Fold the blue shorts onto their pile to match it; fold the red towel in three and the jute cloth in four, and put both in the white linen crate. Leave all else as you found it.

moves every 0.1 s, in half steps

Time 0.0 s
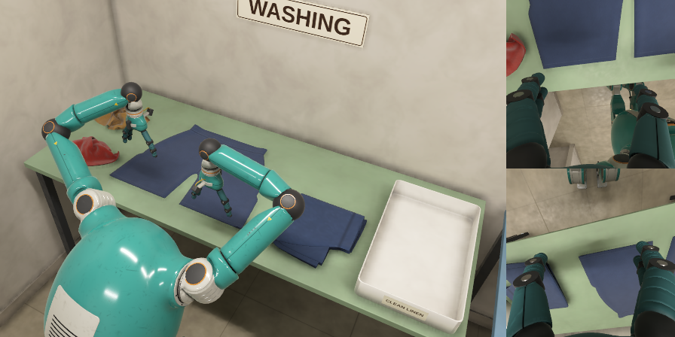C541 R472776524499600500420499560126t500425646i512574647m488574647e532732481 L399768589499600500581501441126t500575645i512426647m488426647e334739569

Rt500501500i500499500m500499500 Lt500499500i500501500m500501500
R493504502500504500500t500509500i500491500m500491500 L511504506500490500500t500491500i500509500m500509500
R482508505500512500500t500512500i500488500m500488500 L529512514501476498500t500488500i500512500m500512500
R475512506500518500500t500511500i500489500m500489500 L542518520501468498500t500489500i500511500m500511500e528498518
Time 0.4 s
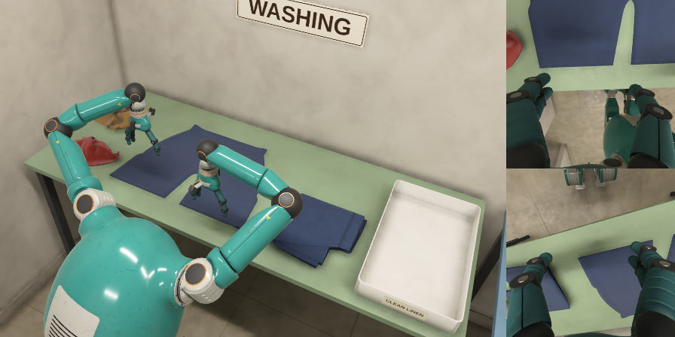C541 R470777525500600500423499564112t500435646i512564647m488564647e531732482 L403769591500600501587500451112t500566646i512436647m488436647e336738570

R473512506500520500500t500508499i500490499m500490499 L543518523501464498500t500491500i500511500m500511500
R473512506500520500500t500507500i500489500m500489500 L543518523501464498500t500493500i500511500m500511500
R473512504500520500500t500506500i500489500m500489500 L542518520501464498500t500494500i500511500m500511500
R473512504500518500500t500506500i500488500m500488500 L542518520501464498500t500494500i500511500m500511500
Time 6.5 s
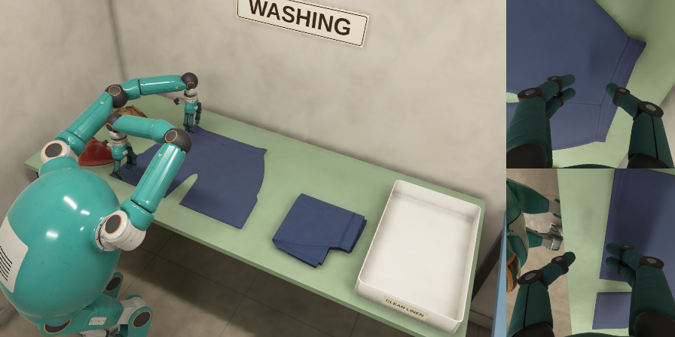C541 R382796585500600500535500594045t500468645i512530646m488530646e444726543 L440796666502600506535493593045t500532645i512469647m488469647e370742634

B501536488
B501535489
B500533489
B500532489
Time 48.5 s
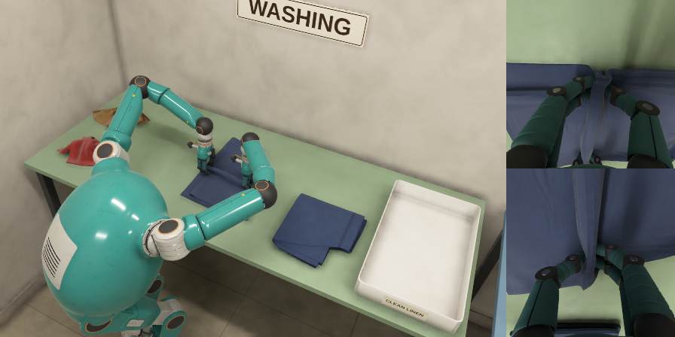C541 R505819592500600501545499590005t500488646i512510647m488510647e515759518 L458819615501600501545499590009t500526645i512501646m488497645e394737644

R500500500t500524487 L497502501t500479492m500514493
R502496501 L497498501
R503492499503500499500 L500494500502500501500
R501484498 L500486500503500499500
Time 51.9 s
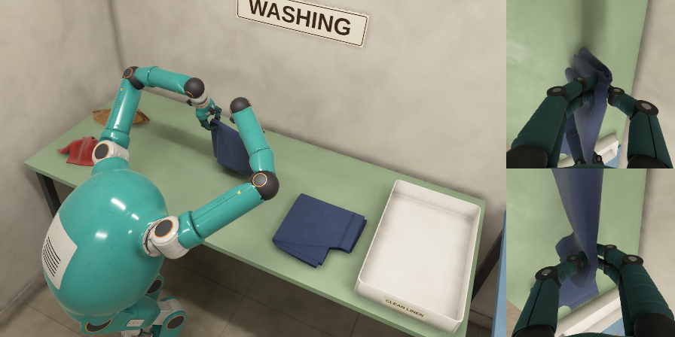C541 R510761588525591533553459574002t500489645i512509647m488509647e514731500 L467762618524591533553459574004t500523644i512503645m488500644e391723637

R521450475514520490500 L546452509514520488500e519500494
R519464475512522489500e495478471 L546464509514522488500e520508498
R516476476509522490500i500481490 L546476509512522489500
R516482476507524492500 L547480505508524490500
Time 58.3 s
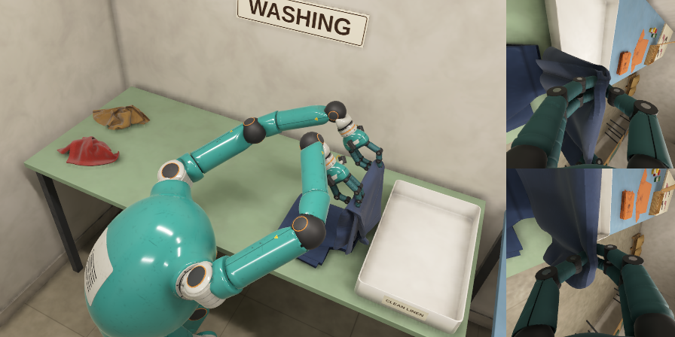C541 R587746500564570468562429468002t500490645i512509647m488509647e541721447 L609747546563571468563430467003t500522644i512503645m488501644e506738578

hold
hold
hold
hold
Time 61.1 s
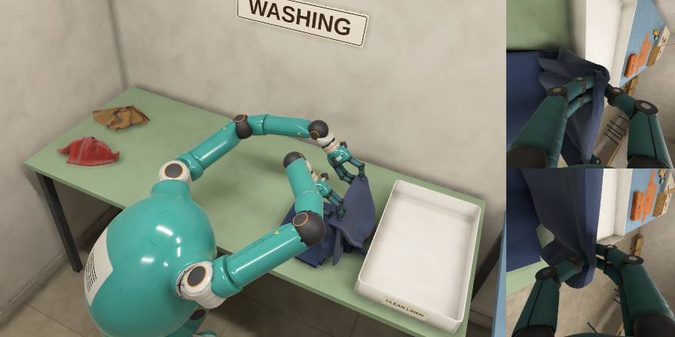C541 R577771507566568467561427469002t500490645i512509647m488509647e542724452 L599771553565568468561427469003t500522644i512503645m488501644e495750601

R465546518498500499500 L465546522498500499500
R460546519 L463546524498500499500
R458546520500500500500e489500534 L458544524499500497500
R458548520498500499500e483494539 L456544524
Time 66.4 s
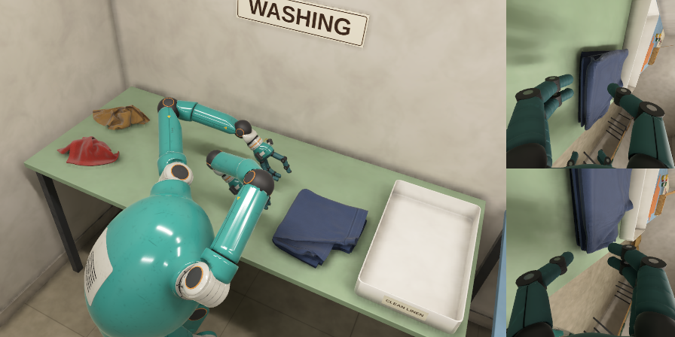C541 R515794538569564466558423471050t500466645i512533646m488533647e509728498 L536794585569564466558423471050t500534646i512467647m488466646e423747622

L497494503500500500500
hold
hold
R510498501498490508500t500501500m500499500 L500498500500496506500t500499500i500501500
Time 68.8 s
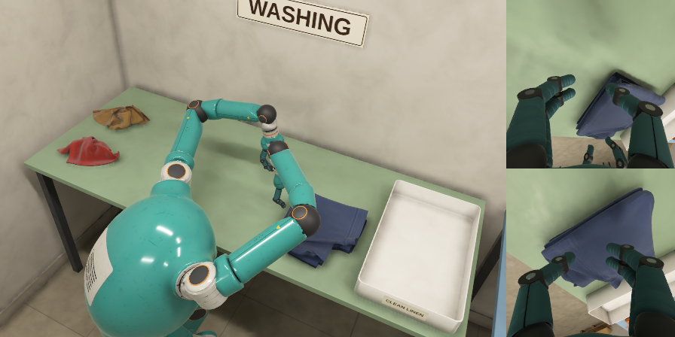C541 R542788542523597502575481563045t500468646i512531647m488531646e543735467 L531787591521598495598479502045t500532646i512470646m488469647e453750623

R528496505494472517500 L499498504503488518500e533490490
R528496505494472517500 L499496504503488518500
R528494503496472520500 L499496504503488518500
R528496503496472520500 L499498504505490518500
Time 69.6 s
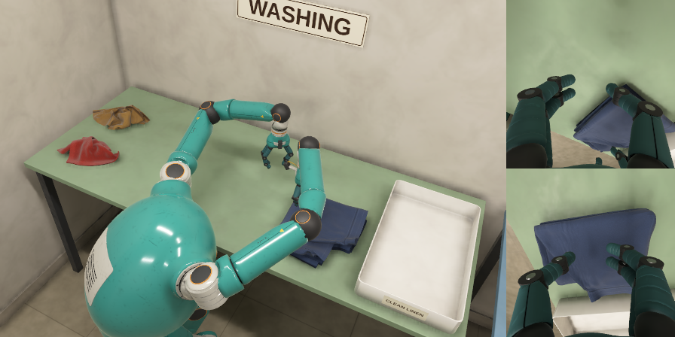C541 R552786544500600500552500585045t500468646i512531647m488531646e544742471 L530786593500600500599500515045t500532646i512470646m488469647e464749620

hold
hold
hold
B500501502
B500502507
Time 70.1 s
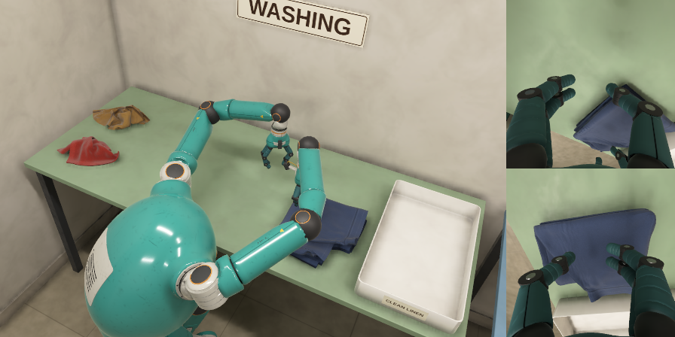C541 R552786544500600500552500585045t500468646i512531647m488531646e544742471 L530786593500600500599500515045t500532646i512470646m488469647e464749620

B499504515
B499506523
B499508530
B499510538
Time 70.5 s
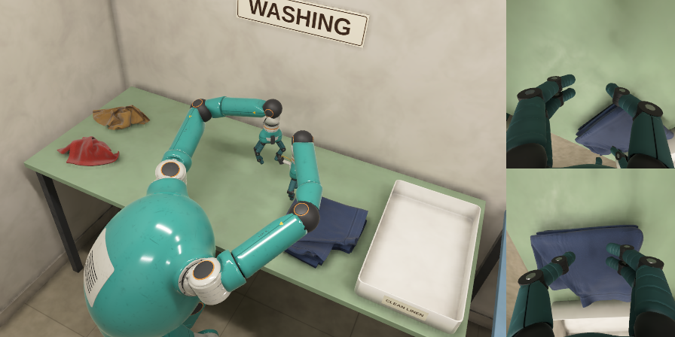C541 R546786553500600500546500589045t500468646i512531647m488531646e543742480 L521786601500600500598500521045t500532646i512470646m488469647e453749624

B498512545
B498514551
B498516557
B497517563
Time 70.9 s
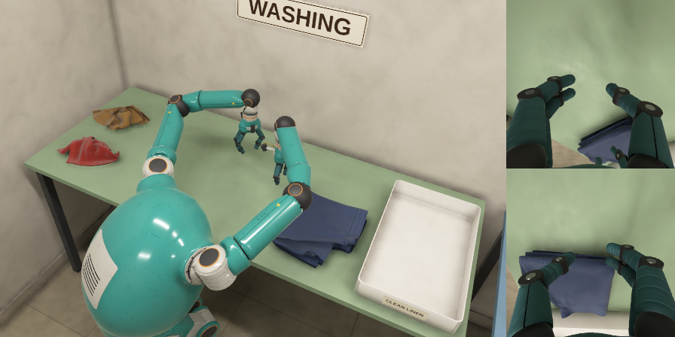C541 R531786575500600500532500595045t500468646i512531647m488531646e539742502 L499786618500600500593500536045t500532646i512470646m488469647e429749631

R500500500 B497518568
B497519572
B496520575
B496521578
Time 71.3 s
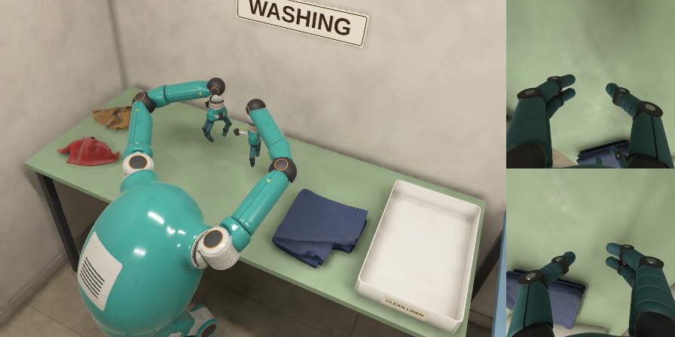C541 R505786601500600500511500599045t500468646i512531647m488531646e528742532 L464787637500600500583500555045t500532646i512470646m488469647e392749633

B496521580
B496522582
B496522582
B496522582
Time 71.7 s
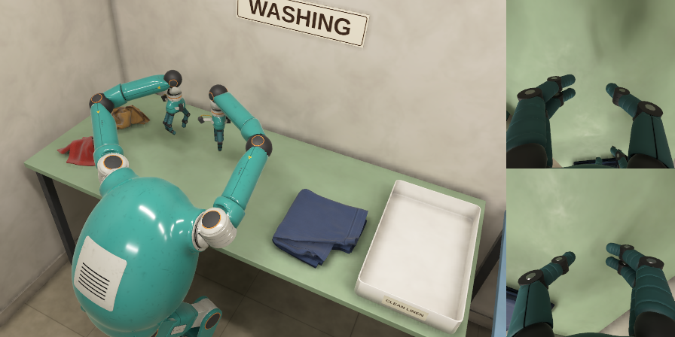C541 R468786623500600500486500599045t500468646i512531647m488531646e508742562 L420787647500600500567500574045t500532646i512470646m488469647e351749627

B496522581
B496521580
B496520578
B497520574
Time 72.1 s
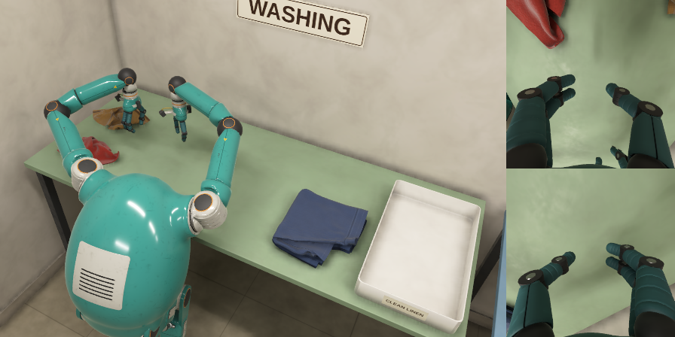C541 R428786636500600500462500593045t500468646i512531647m488531646e482742586 L375787647500600500547500588045t500532646i512470646m488469647e314749610

B497519570
B497518566
B497516561
B498515555
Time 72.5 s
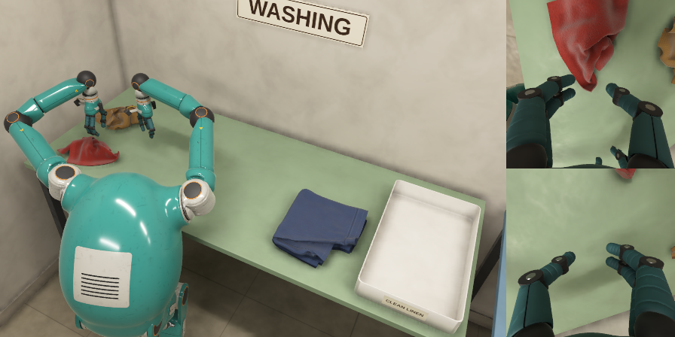C541 R393786638500600500444500583045t500468646i512531647m488531646e456742600 L339787639500600500528500596045t500532646i512470646m488469647e286749590

B498513549
B499511543
B499509535
B499508528
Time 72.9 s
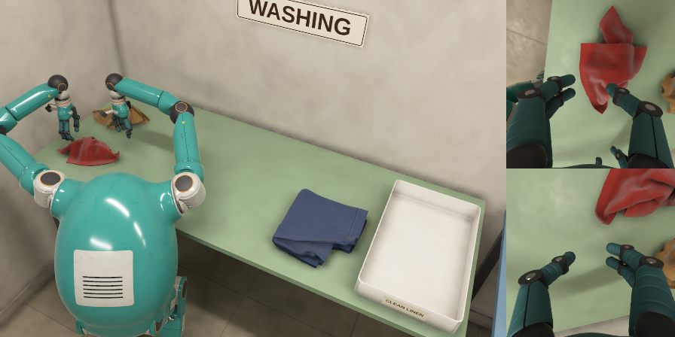C541 R370786636500600500434500575045t500468646i512531647m488531646e437742607 L317786629500600500515500599045t500532646i512470646m488469647e271749574

B499506520
B500503513
hold
hold
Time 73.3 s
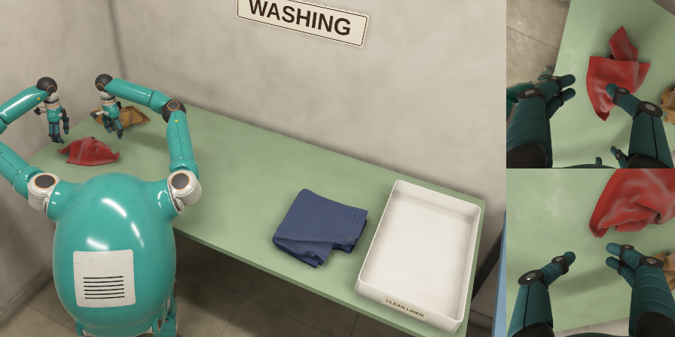C541 R363786634500600500431500572045t500468646i512531647m488531646e431742608 L309786626500600500511500599045t500532646i512470646m488469647e266749569

hold
hold
hold
R498518499500486500500t500505500i500495500m500495500 L502526507500504500500t500495500i500505500m500505500
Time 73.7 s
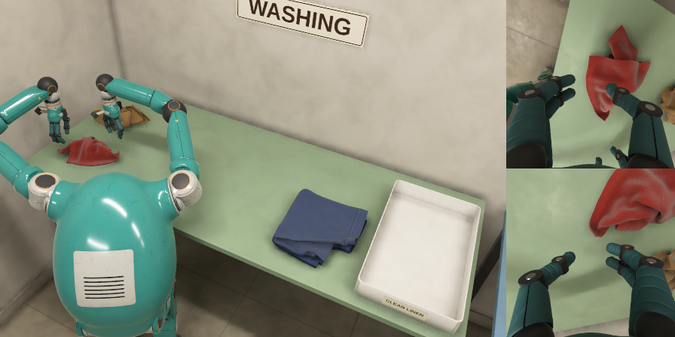C541 R363786635500600500431500572045t500468646i512531647m488531646e432742608 L310786626500600500511500599045t500532646i512470646m488469647e267749569

R497538501500470500500 L502550513500508500500
R496546501500464500500t500505500i500495500m500495500 L501558515500508500500t500494500m500506500
R496542501500464500500i500498500m500499500 L502554513500508500500t500497499m500502499
R496540499500464500500t500510497i500493498m500493498 L503550509500508500500t500490497i500507498m500508498
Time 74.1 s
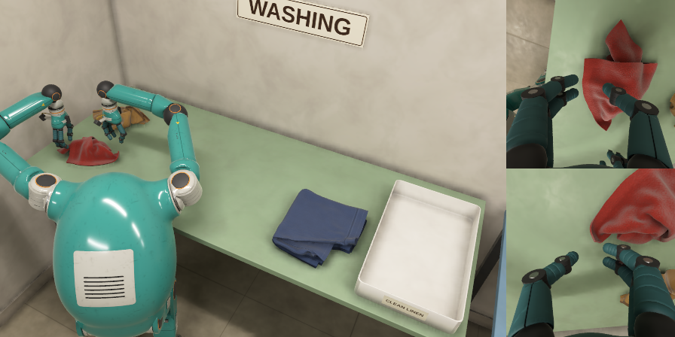C541 R362795635500600500415500553035t500474645i512526647m488526646e432747610 L310798629500600500517500599034t500526646i512474646m488475647e266753570

R498540499500464500500t500504499i500497499m500497499 L502548507500508500500t500496499i500502500m500503499
R498538499500464500500t500510497i500492498m500492498 L500546506502508501500t500492498i500506499m500507499
R498538499500466500500t500496501i500502501m500502501 L500542506502508501500t500504501i500498501m500498501
R498536499500472500500e503514503 L499538504500506500500
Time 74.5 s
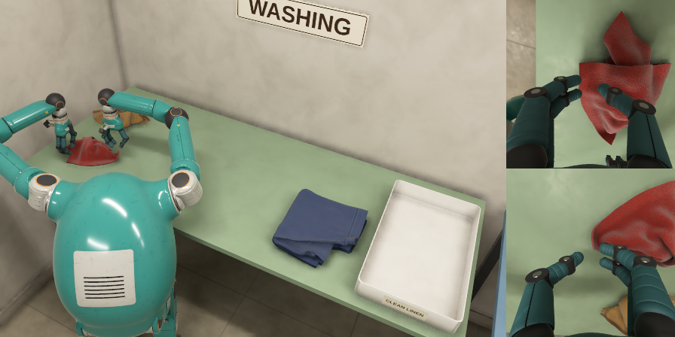C541 R362804635500600500404500529022t500481643i512520645m488520645e432753612 L311808630500600500523500597023t500519644i512479646m488480646e266757571

R500536500500480500500t500494502 L499536502500506500500t500506502
R500536500500488500500 L502534501
R500536500500492500500 L500532500
R500530500 L500526500
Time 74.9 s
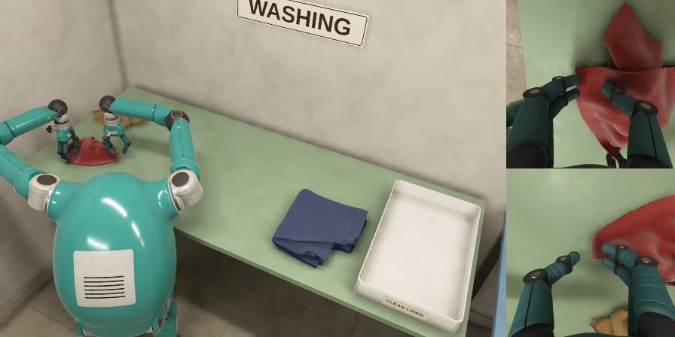C541 R362812635500600500402500517032t500475645i512524646m488524646e433756612 L311815631500600500525500597032t500525646i512476646m488477646e266759571

R500524500500498500500 L501522498
R500520500 L501518498
R500516500 L500514500
R500512500 L500512500
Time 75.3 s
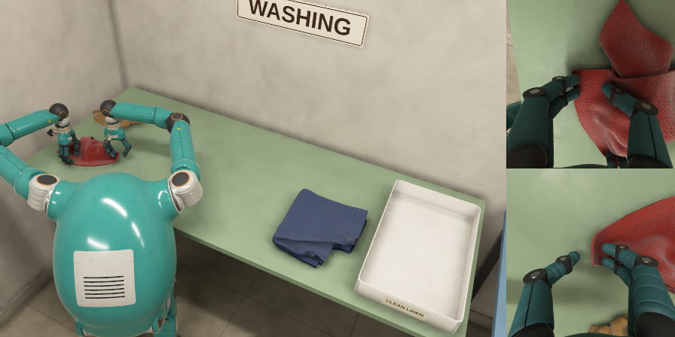C541 R362816634500600500401500516032t500475645i512524646m488524646e433759613 L311819631500600501525500597032t500525646i512476646m488477646e265760571

R500510500 L500510500
L498510499
hold
R499500502
Lm500499500
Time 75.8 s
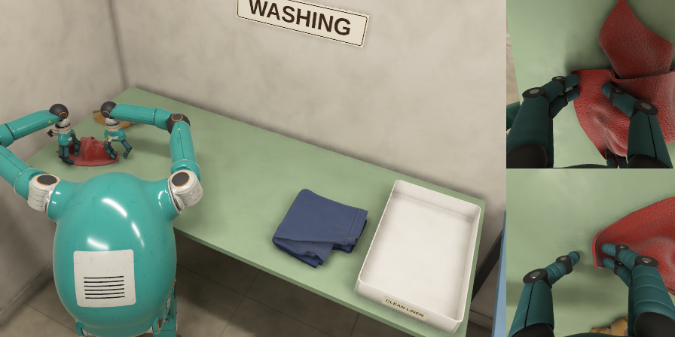C541 R362817634500600500401500517032t500475645i512524646m488524646e433760613 L311819631500600501525499597031t500525645i512476646m488476646e265760571

hold
hold
Lm500499501
hold
hold
hold
Li500501501
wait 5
Lt500501501
hold
hold
hold
hold
Li500500499
Lt500502500
hold
Li500499500
hold
Rt500504500i500496500m500497500 Lt500497500i500503500m500504500
R497502501t500505500i500495500m500496500 Lt500496500m500505500
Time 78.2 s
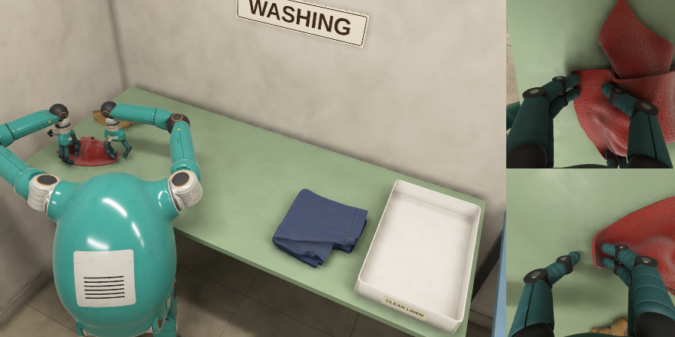C541 R362817634500600500401500517029t500477645i512523646m488523646e433760613 L311819631500600501525499597030t500524645i512477646m488477647e265761571

R495504503m500496500 L500508500
R496504501t500505500i500495500m500496500 Lt500496500i500503500m500505500
Rt500505500i500495500m500496500 Lt500496500i500503500m500504500
Ri500495500m500496500 Li500503501m500504501
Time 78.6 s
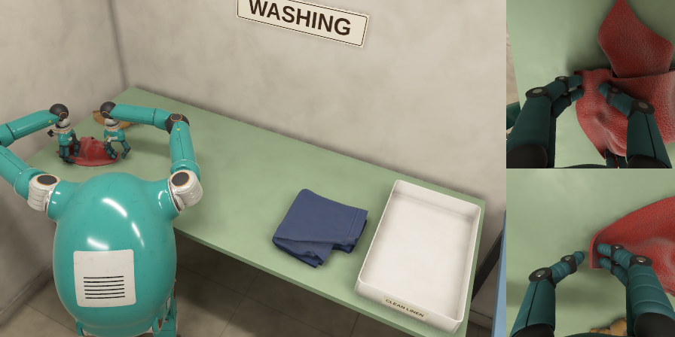C541 R361818634500600500401500517018t500483645i512517646m488518646e432760613 L311819631500600501525499597021t500520645i512481646m488483646e265761571

Rt500505500i500495500m500496500 Lt500496501i500503501m500504501
Rt500505500i500495500m500496500 Lt500496500i500503500m500504500
Ri500495500m500496500 Lt500496500i500504500m500505500
Rt500505500i500495500m500496500 Lt500495500i500505500m500505500
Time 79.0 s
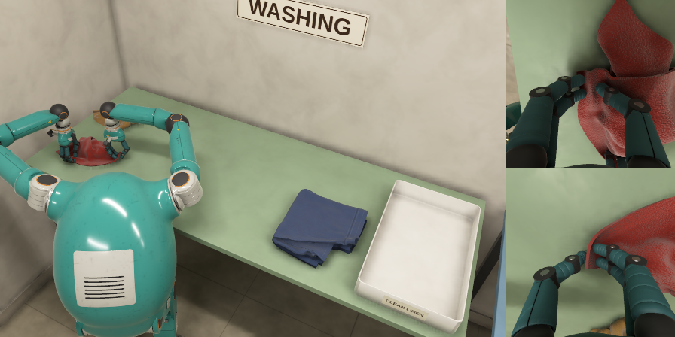C541 R361818634500600500401500517008t500488645i512511647m488514646e432760613 L311819631500600501525500597013t500516645i512484646m488488646e265761571

Rt500505500i500495500m500496500 L498506499m500505500
Ri500495500m500496500 Lt500495500i500504500m500504500
Rt500505500i500495500m500496500 Lt500495500i500504500m500504500
Rt500505500i500495500m500495500 Lt500495500m500504500
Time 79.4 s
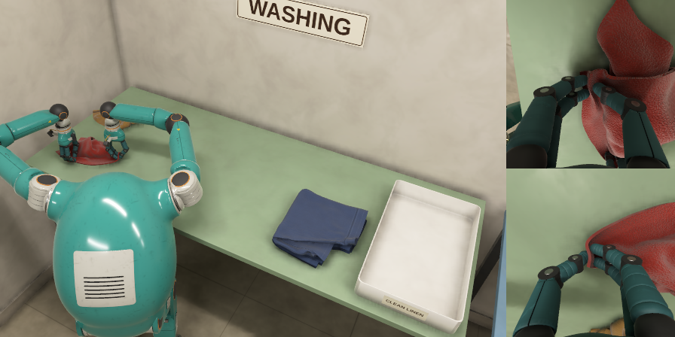C541 R361818634500600500401500517000t500492646i512507647m488510647e432760613 L311819631500600501525500597004t500512646i512489646m488492646e265761571

Rt500505500i500494500m500495500 Lt500495500i500504501
Rt500506499i500493499m500495500 Lt500499499i500504500m500505500
Rt500502499m500494500 Li500505500m500501500
Ri500496498m500493499 Lt500499499i500506500
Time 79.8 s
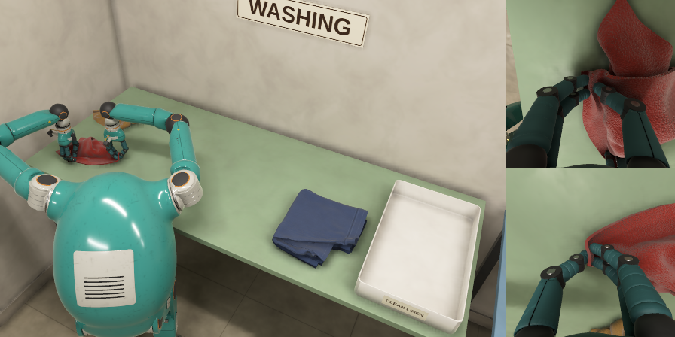C541 R361818634500600500401500517000t500492647i512506649m488507648e432760613 L311819630500600501525500597004t500513646i512491647m488493647e265761571

R499500502i500496498m500492499
R499498502t500508497i500493497m500496498 L499506502i500506499
R499496502t500513494i500489495m500492495 L500504500t500494498i500503499m500504499
R500494500499502502500t500519491i500485493m500488493 L498500499t500489496i500507497m500508497
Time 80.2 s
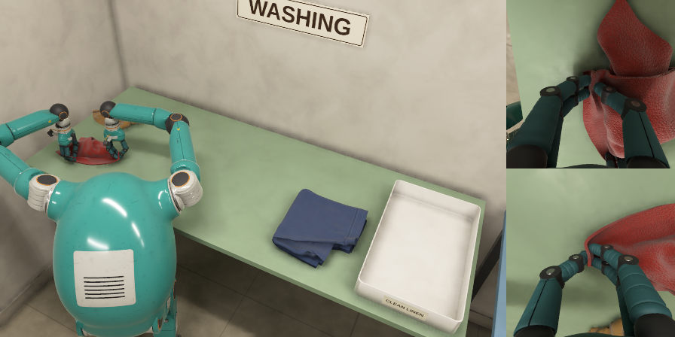C541 R361817635500600500401500517000t500492647i512505648m488506647e432760613 L311819631500600501525500597003t500513647i512493647m488492647e265760571

R500490500501512503500t500520490i500483492m500486493 L498492499503496499500t500483493i500511495m500512495
R502482501505522504500 L500482500504494499500t500481491i500513494m500514494
R503472499506528506500t500519490 L501468503506494500500
R503464499506530506500e519472500 L501456504506494500500
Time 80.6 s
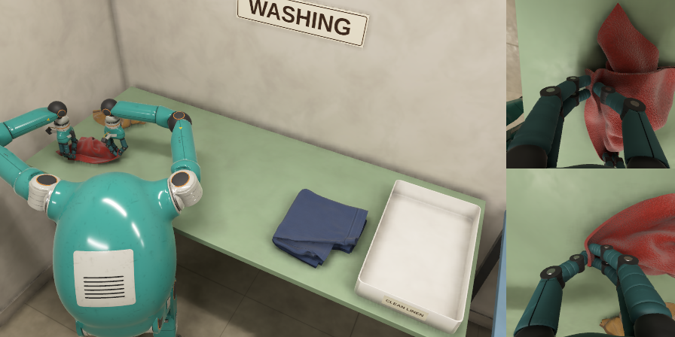C541 R361812635497600504406495533000t500493646i512505648m488506647e435758613 L311814631500600504522496598001t500512646i512494647m488493647e265759570

R504456501506530506500e518468495 L501448504506494500500
R504452501506530506500e516468497 L501446504506494500500e502478494
R504452501506530506500 L503446505506492500500e503478497
R504452501506528506500 L503446505506492500500e503478497
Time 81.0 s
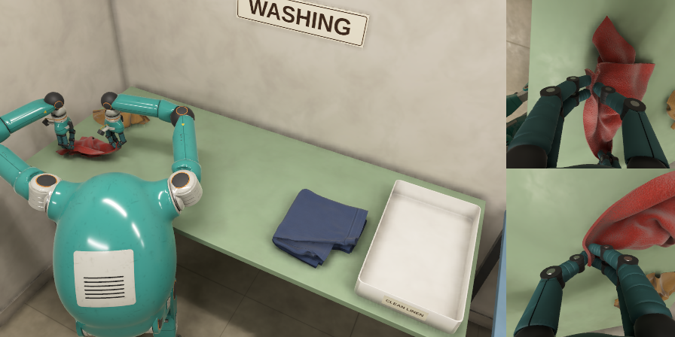C541 R362802635493599510416489553000t500493646i512505648m488506647e438751612 L311802632500600509516491598001t500512646i512494647m488494647e265755569

R504458501505528510500 L501454504508494501500
R503460503504528512500 L502456507511494499500
R503464505504528514500 L502460507511492497500
R504464506504528514500 L500462506511492497500
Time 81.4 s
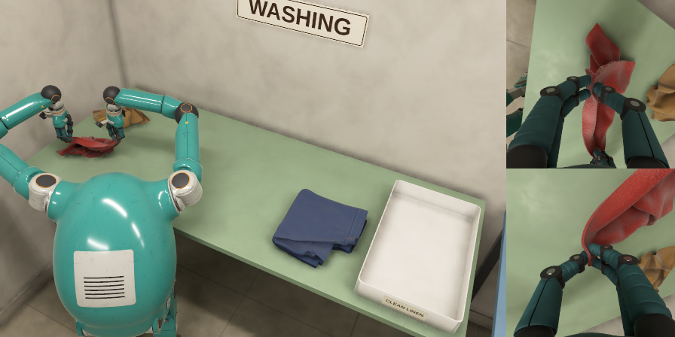C541 R363793636486598515431479569000t500493646i512505648m488506647e442746611 L311793634500599517511483598001t500512646i512494647m488494647e265752568

R504464506504526514500 L502464507511494499500
R506464508504526514500 L502464507511494499500
R506466508506526515500 L501466509511492499500
R505466510506528515500 L501466509511492497500
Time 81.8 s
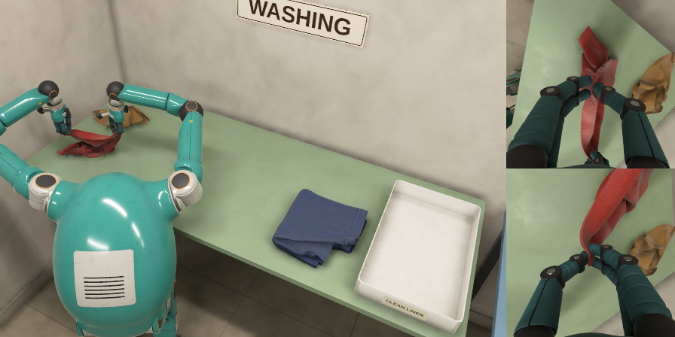C541 R364785638480595522449470580000t500494646i512504648m488506647e447743611 L312785635499597525505475597001t500512646i512494646m488494647e265750567

R505464510504528514500 L503464509511494497500
R507462511504526514500e520478492 L503464509513494500500
R506462513506526515500 L504462512513492500500
R508462513506528515500 L504460512511492497500
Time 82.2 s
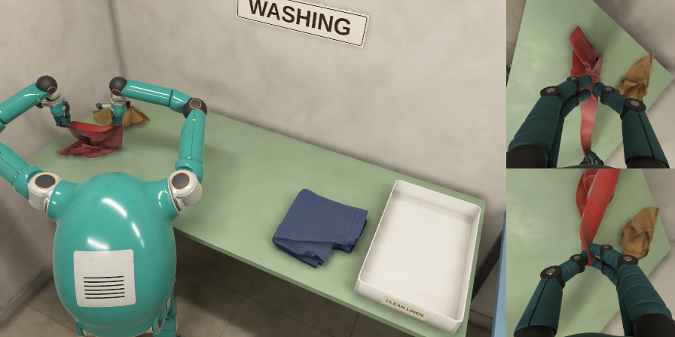C541 R365777641475592530470463588000t500494646i512504648m488506647e451739609 L312777638499594534500466594001t500512646i512495646m488494647e266747567

R506460513504528514500 L504460512511494497500
R506456513504526514500 L505458510513494500500
R508454513506522515500 L507454511513494500500
R510452514510518514500 L508452513515494499500
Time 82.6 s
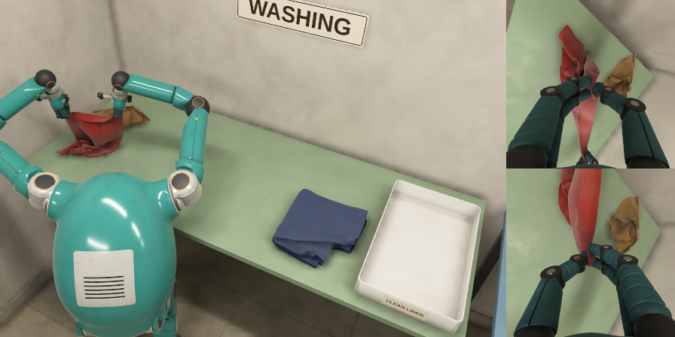C541 R367767644471588539491457590000t500494646i512504648m488506647e454736608 L314767641498591542496458590001t500512646i512495646m488494647e267745568

R514444515515508511500 L512446514519496500500
R520438515520500509500e528474484 L517438514521498501500
R526434517523496506500 L525432514523500501500e515476507
R530430516523496506500 L529430516523500501500
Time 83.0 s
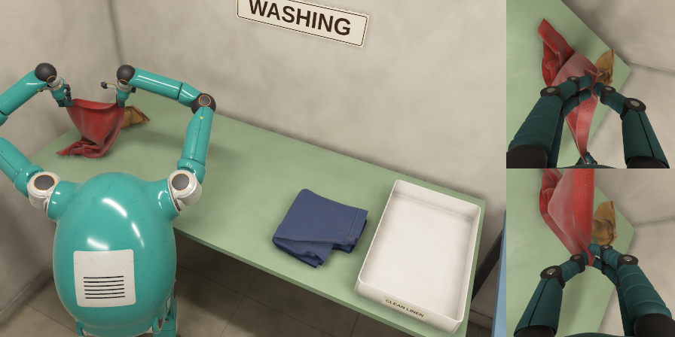C541 R371753648466579552494444582000t500494646i512504648m488506647e460731604 L318753644497583556495444582001t500512646i512495646m488494647e269741569

R533428515523496507500 L532428517523500501500
R537428516521496507500 L535428516523500501500
R541430518521496507500 L537430516523500501500
R541434516523496506500 L539434515523500501500
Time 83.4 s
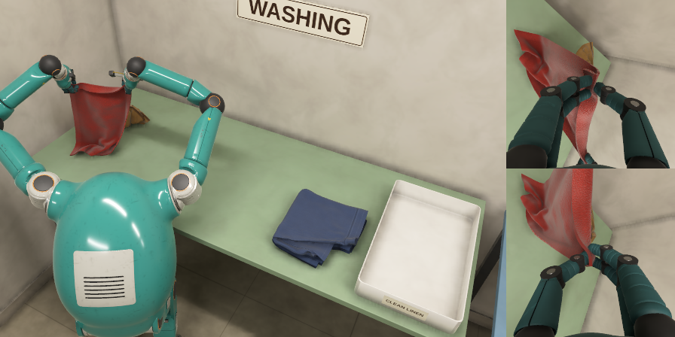C541 R379737652460567563496431572000t500494646i512504648m488506647e468728601 L325737648496572569495431572001t500512646i512495646m488494646e275737573

R542438514522496505500 L542438514523500501500
R542442512520498504500e538490479 L542442512521500501500
R547446509518500502500 L547446509519500500500
R553448507518500502500 L553448507518500502500
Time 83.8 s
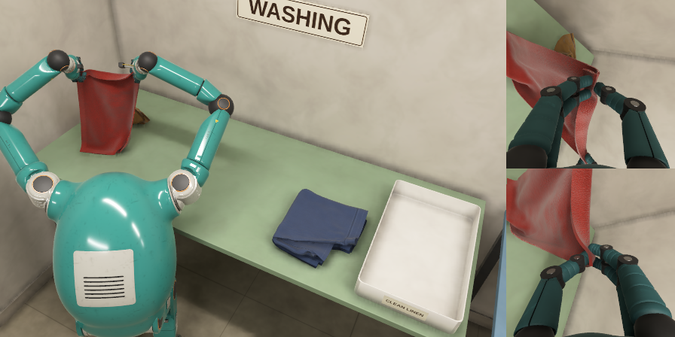C541 R389724654458556571496420561000t500494646i512504648m488506647e477726597 L335724651495561579496420560001t500512647i512495646m488494646e282732577

R558452504518500502500 L558452504518500502500
R562454504516500501500 L562454504518500502500e542472514
R565454500516500501500 L565454500518500502500e544470512
R561460499517500499500 L563458500517500499500e544474512
